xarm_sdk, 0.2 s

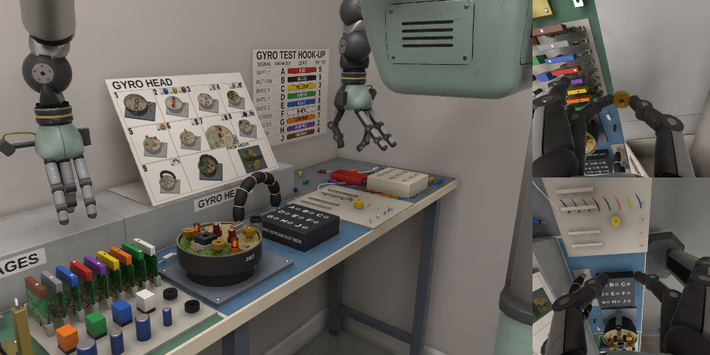R 379 -322 202, 0 0 -100, -100 3 0, 36, tips 0 -28 144, 23 101 130, 0 26 147, -23 101 131. L 636 284 158, 0 -2 -100, 96 -27 0, 19, tips 0 20 145, 23 -78 145, 0 -17 146, -23 -78 145. Base. Camera -135 651 427, 60 -75 -28, -78 -63 0
right.set_servo_cartesian([379.5, -321.7, 202.1, 179.9, -0.3, -91.8])
right.set_gripper_position(240)
right.move_thumb(0.0, -27.7, 144.4)
right.move_index(23.0, 101.3, 130.4)
right.move_middle(0.0, 25.6, 146.6)
right.move_ring(-23.0, 100.8, 130.9)
left.set_servo_cartesian([635.8, 283.5, 158.2, 179.8, 1.0, 74.3])
left.set_gripper_position(128)
left.move_thumb(0.0, 19.6, 144.5)
left.move_index(23.0, -77.6, 145.3)
left.move_middle(0.0, -17.1, 146.4)
left.move_ring(-23.0, -78.2, 144.7)
base.move(0.0, 0.0, 0.0)

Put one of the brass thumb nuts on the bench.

right.set_servo_cartesian([379.4, -321.8, 202.1, 179.9, -0.3, -91.8])
right.set_gripper_position(241)
right.move_thumb(0.0, -27.6, 144.4)
right.move_index(23.0, 103.1, 128.7)
right.move_middle(0.0, 25.9, 146.7)
right.move_ring(-23.0, 103.2, 128.5)
left.set_servo_cartesian([650.2, 302.6, 154.2, 179.5, 0.6, 84.7])
left.set_gripper_position(27)
left.move_thumb(0.0, 11.0, 141.7)
left.move_index(23.0, -77.3, 145.5)
left.move_middle(0.0, -4.4, 141.6)
left.move_ring(-23.0, -77.8, 144.9)
base.move(-0.2, 0.1, 0.0)
